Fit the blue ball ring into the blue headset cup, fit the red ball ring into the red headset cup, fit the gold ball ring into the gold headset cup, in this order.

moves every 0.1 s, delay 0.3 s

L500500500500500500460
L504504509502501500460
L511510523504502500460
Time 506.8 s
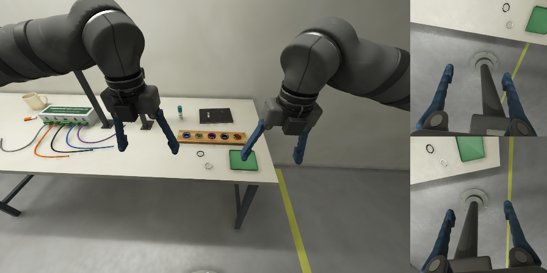C544 R544587320500600500600500493124e622542300 L464581324500600500600500494124e384532308

L519517539507503501500
L524522550509504501500
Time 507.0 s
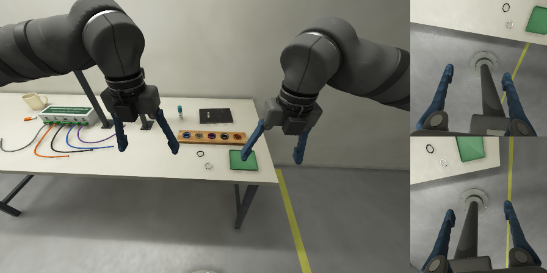C544 R544587320500600500600500493124e622542300 L464582324500600500600500493124e384532308

L526525554511504501460
L527526556512505500460
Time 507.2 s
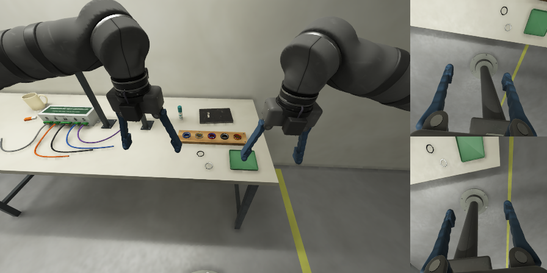C544 R544587320500600500600500493124e623542300 L467584330500600503600501492113e387532311

L527526556512505500460
L528527556512505500464
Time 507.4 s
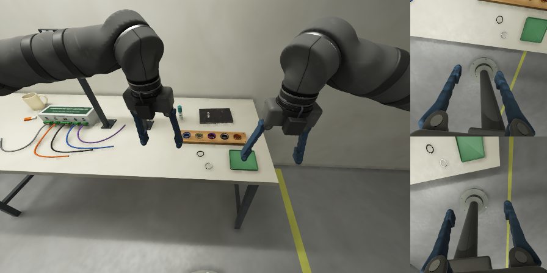C544 R544587320500600500600500493124e622542300 L472588339499600509599502489073e391533314

L527527556512505500500
L527528556512505500500e528519517
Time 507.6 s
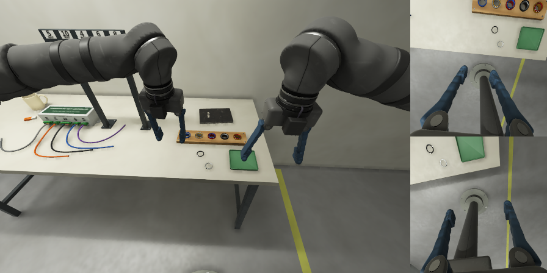C544 R544587320500600500600500493124e622542300 L476593349499599515599503487033e396535318

L527529556512505500500e528522516
L527530555512505500500e528523515
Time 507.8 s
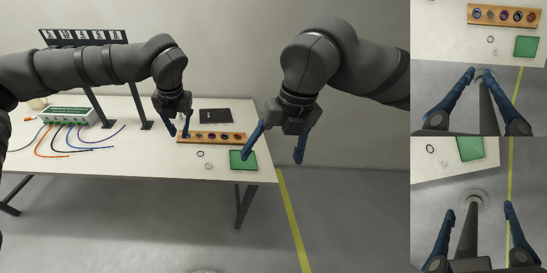C544 R544587320500600500600500493124e622542300 L481598358499598521599504484021e401537321

L526531554513505500500e529524514
L525532554513505500500
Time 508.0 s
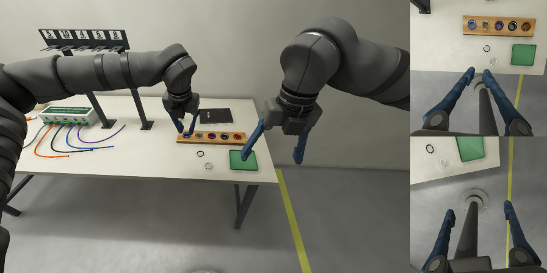C544 R544587320500600500600500493124e622542300 L485602368500596527598506481021e406540324

L525534553512505500500
L525536552512505500500
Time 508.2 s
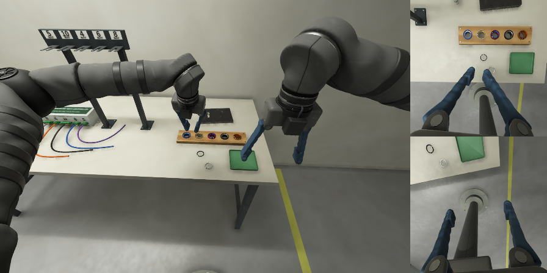C544 R544587320500600500600500493124e622542300 L490608377500594534598507479021e412544326

L524538550512505500500e532522508
L524539549512505500500
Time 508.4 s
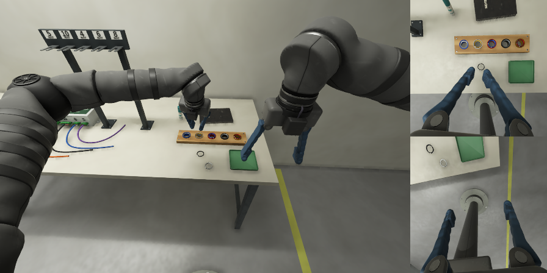C544 R544587320500600500600500493124e622542300 L494613387501592540597509477021e417548329

L522542546512505500500e533521505
L520546542512505500500e531526503
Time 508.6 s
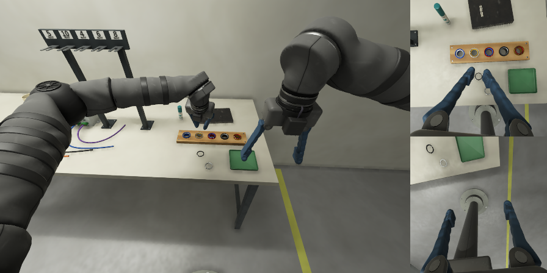C544 R544587320500600500600500493124e622542300 L499620395502589545596511475021e423553330

L515546534512504500500
L511544525510504500500
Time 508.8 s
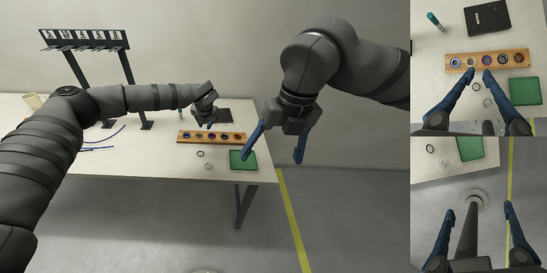C544 R544587320500600500600500493124e622542300 L503627404502586551595513473021e429556331

L507536517507503500500e514521499
L504524513e512511499
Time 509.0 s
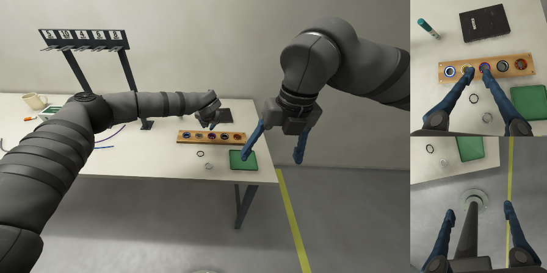C544 R544587320500600500600500493124e622542300 L506635410503583556595516471021e434561332

L502512510e509503500
L501505507
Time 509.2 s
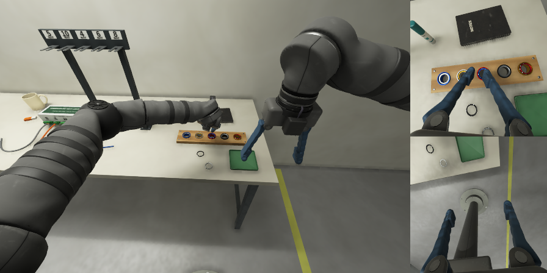C544 R544587320500600500600500493124e622542300 L507642413504580560594517470021e437565331

L500502504501500500500
hold
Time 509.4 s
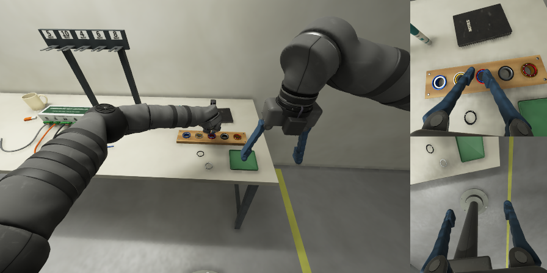C544 R544587320500600500600500493124e622542299 L508645415505579561594518470021e439566331

hold
hold
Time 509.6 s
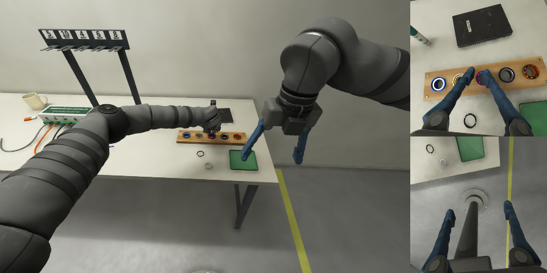C544 R544587320500600500600500493124e622542300 L507645416505579561594518470021e440566331

L500507500501500501500
L500513501501500503500
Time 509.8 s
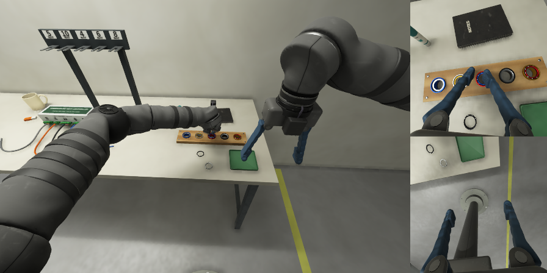C544 R544587320500600500600500493124e622542300 L507645416505579562594518470021e440566331

L501518501
L502515501
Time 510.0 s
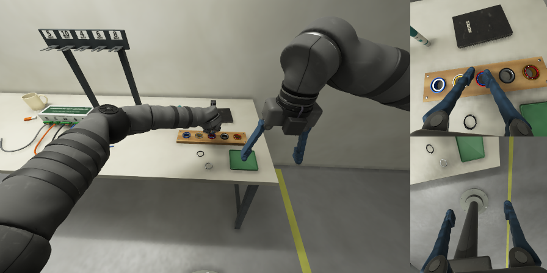C544 R544587320500600500600500493124e622542300 L507646416505578562594518470021e440567331

L502511500
L504505498
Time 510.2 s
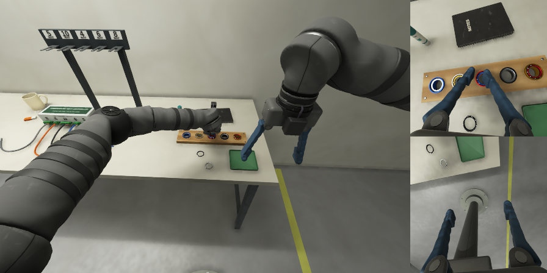C544 R544587320500600500600500493124e623542300 L508649417503578562593520470021e442568331

L505501499499500497500
L504499498498500493500
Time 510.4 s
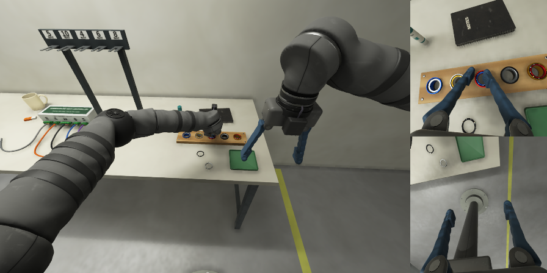C544 R544587320500600500600500493124e622542300 L508651417503578562593521470021e443570331

L504498498497500490500
L505498498497500490500
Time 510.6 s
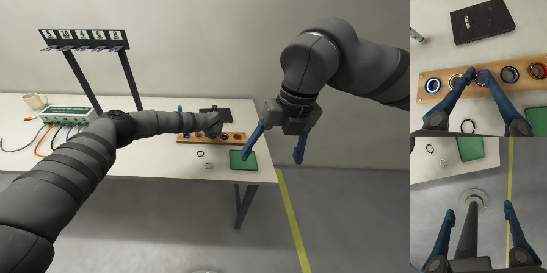C544 R544587320500600500600500493124e622542300 L508651417503578562593520470020e443570331

L505499498497500491500
L506499498497500491500
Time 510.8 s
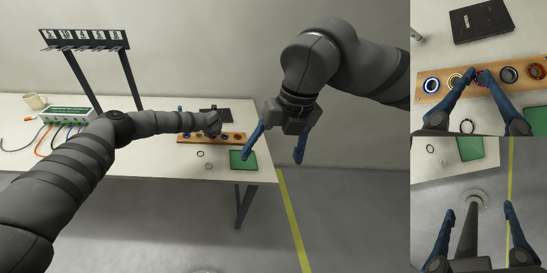C544 R544587320500600500600500493124e623542299 L509651416507579561594515470020e441571331

L505499498496500489500
L506498498495501485500
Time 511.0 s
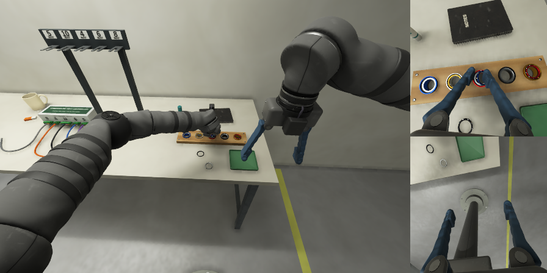C544 R544587320500600500600500493124e623542299 L510651416511579560595509470020e439571331

L507497498494501482500
L506496498494500479500
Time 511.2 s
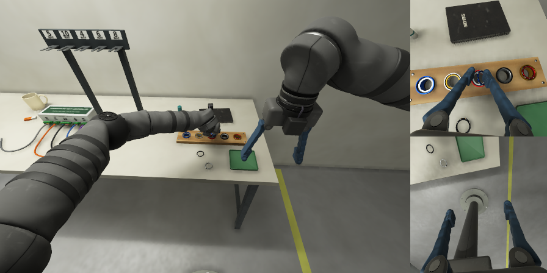C544 R544587320500600500600500493124e623542299 L510650416516580558595503470021e437572330

L504495498493500478500
L502494499494500479500
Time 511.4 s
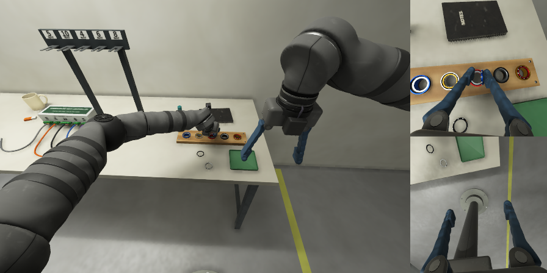C544 R544587320500600500600500493124e623542299 L511650416524580555595492470021e433574330

L500496500496500485500
hold
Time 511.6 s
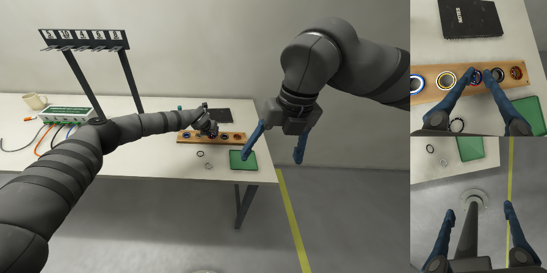C544 R544587320500600500600500493124e623542299 L513649415534578552593479470021e429576329

hold
L500499500500500499479
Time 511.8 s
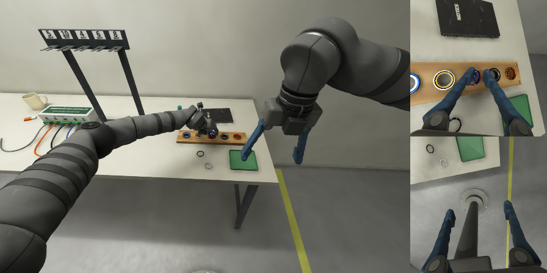C544 R544587320500600500600500493124e623542300 L512648415542576550590468471021e426579328

hold
hold
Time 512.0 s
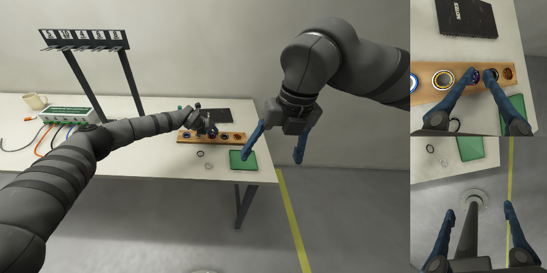C544 R544587320500600500600500493124e623542299 L513648415544575549590466472021e425579327

hold
hold
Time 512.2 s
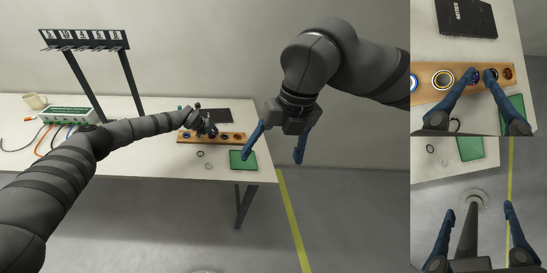C544 R544587320500600500600500493124e622542300 L513648415544575549590466472021e425579327

hold
hold
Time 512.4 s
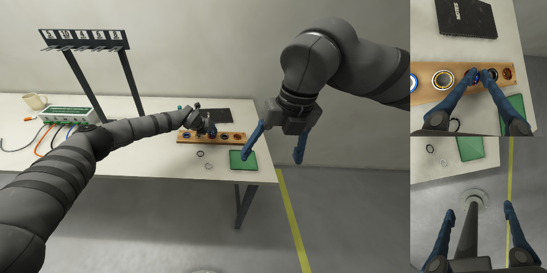C544 R544587320500600500600500493124e622542300 L513648415544575549589466472003e425579327

hold
L500495500
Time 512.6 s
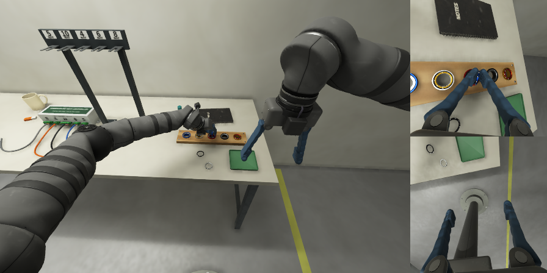C544 R544587320500600500600500493124e622542300 L513648415544575549590466472003e425579327

L498489500
L486483500499497498500
L470482500499493495500
L453486499499488492500
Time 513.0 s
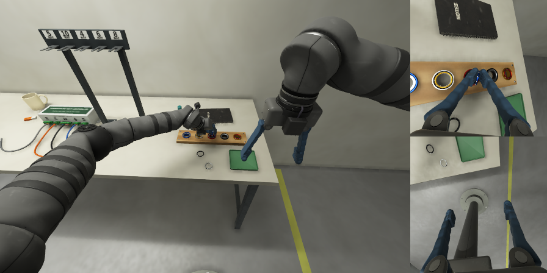C544 R544587320500600500600500493124e622542300 L513647415544575549590466472003e424579327

L443491498498486491500
L438496499498485490500
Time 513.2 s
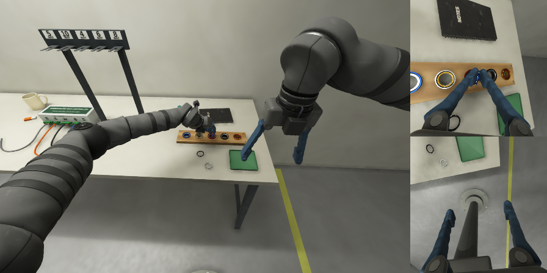C544 R544587320500600500600500493124e622542299 L508643415544574551590464475003e420577327

L438498501498485490500
L443502503499486491500
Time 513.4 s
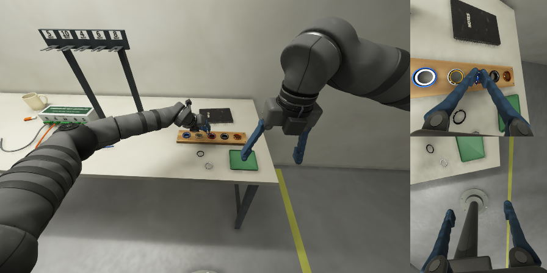C544 R544587320500600500600500493124e623542299 L499642415544572554590459483003e411577324

L453502506499488492500
L471505508499492495500
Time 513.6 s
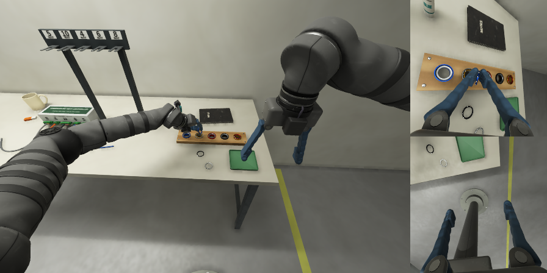C544 R544587320500600500600500493124e623542299 L488641415543570557588454491003e402578320

L488505509
L499505507
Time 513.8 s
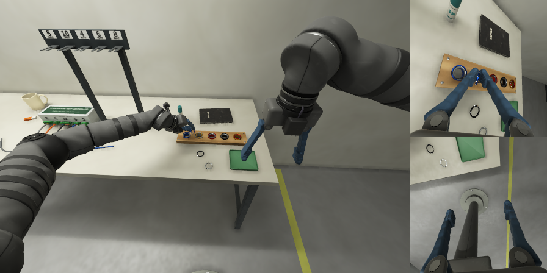C544 R544587320500600500600500493124e623542299 L479641415542569560586449498003e396580317

L502503505
hold
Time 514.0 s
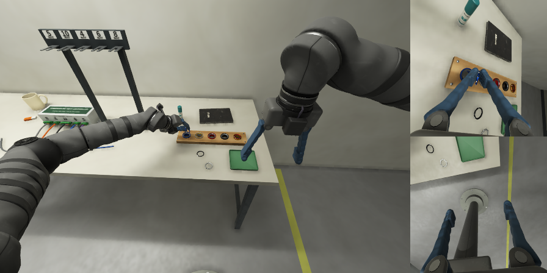C544 R544587320500600500600500493124e623542299 L476642417541568561585447501003e395580316

hold
hold
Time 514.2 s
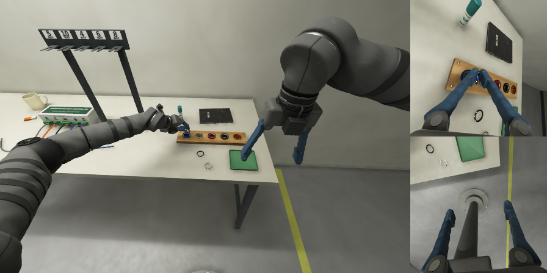C544 R544587320500600500600500493124e622542299 L476643418541568561585447502003e396581316

L499507500
L498514500
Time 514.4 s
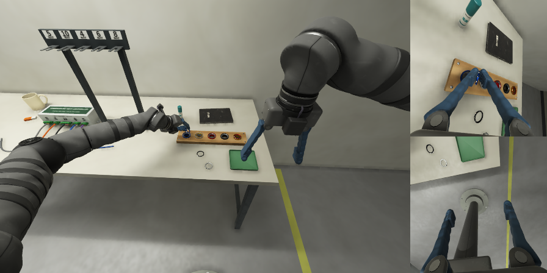C544 R544587320500600500600500493124e622542300 L476643418541568561585447502003e397581316

L498517500
L500513500501500500500
L502507500
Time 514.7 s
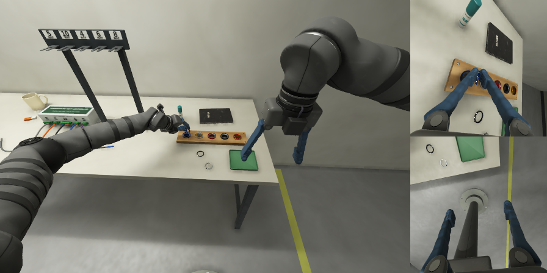C544 R544587320500600500600500493124e622542300 L476644418541568561585447502003e397582316

L503504500500500500510
L503502500500500500509
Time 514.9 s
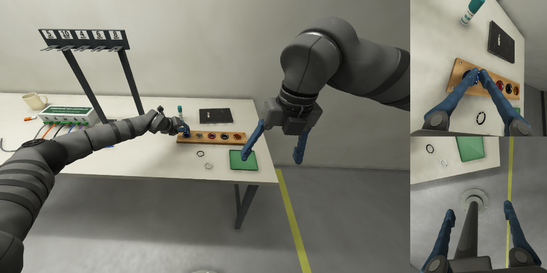C544 R544587320500600500600500493124e622542300 L476647418541568561585447502003e398583316

hold
hold
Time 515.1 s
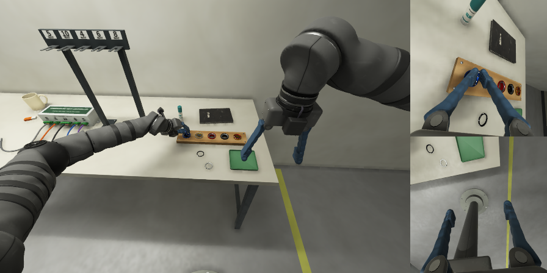C544 R544587320500600500600500493124e622542300 L476648418541568561585447501003e398584316

hold
hold
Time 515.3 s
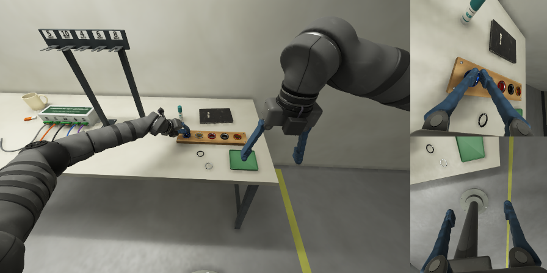C544 R544587320500600500600500493124e623542300 L477649418541568561585447501016e398584316

hold
hold
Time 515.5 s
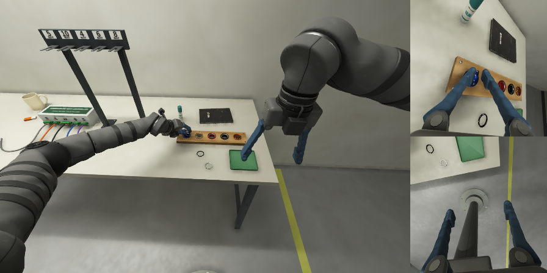C544 R544587320500600500600500493124e622542299 L477649418541568561585447501015e398584316

L502501499500500507500
L503502499499500515500
L503502498499500521500
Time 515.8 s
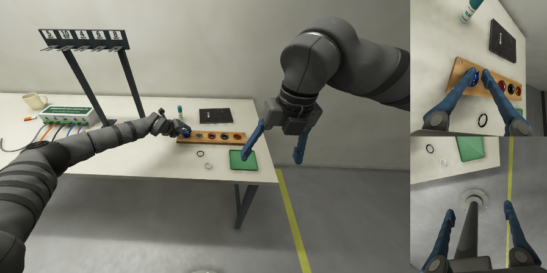C544 R544587320500600500600500493124e622542299 L477649418541568561585447501015e398584316

L499503499499499524500
L496503498500499524500e523485515
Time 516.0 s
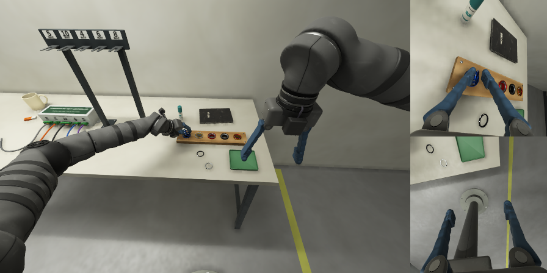C544 R544587320500600500600500493124e623542300 L477649418537570561588453501015e400583318

L493503499500500524500
L491503499500500524500
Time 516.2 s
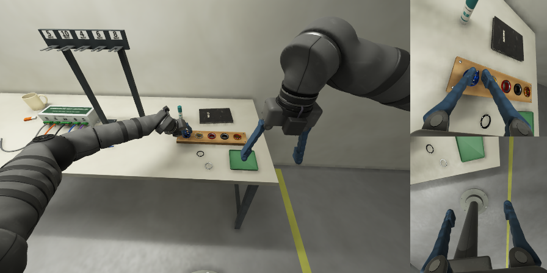C544 R544587320500600500600500493124e622542300 L477650418527575560594465501015e404579320

L490502500499500523500
L492502500499499519500
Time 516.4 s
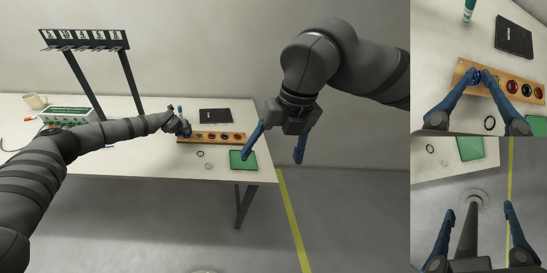C544 R544587320500600500600500493124e622542300 L477650417516578561598479501015e407577323

L492501500499499515500
L492501500500499509500
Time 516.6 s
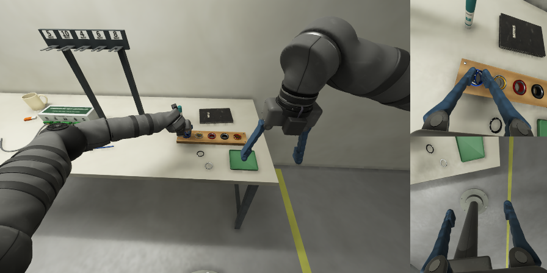C544 R544587320500600500600500493124e622542300 L475651417505579561600493501015e412574325

L493500500500500505500
L494492501500500504500
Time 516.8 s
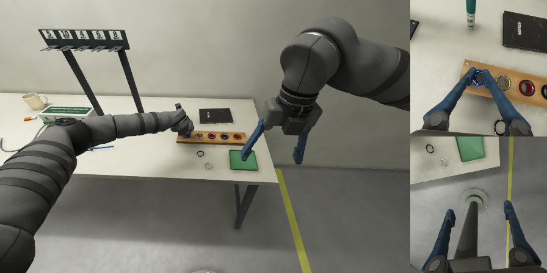C544 R544587320500600500600500493124e622542300 L473651418497580560600503502015e415572327

R500501503500500500460 L495481501499500504540
R501506516503499499460 L492467499496501502540
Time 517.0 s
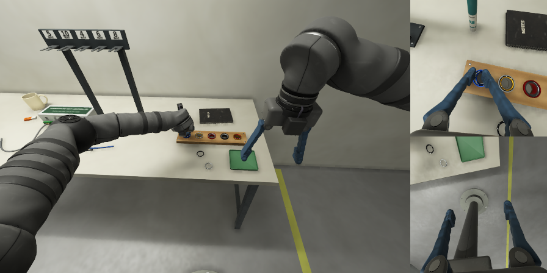C544 R544587320500600500600500493124e622542300 L472651417494580560600507502015e416571327

R501513533506499498460 L485459495492502499540
R501519549509498497460 L470457491490503497540
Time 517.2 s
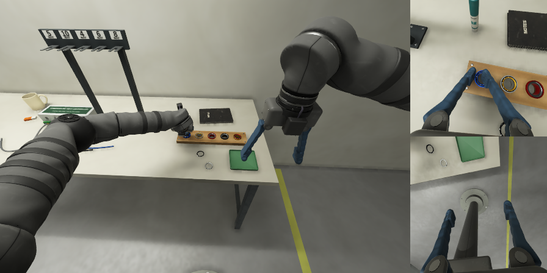C544 R544587321500600500600500493124e623542300 L471648418492579560600509502015e416569327

R502523557510498497460 L459460486488503495540
R503525561512497497460 L450467482487503495529
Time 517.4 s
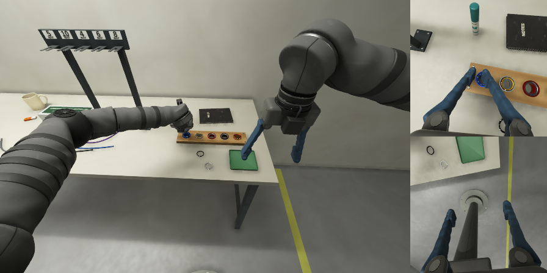C544 R544589325501600503600499494098e622542300 L469642417492581557600509501015e414565327

R503526563512497497460e490514510 L447473481487503495500
R503527563513498497460 L450481482488503496500
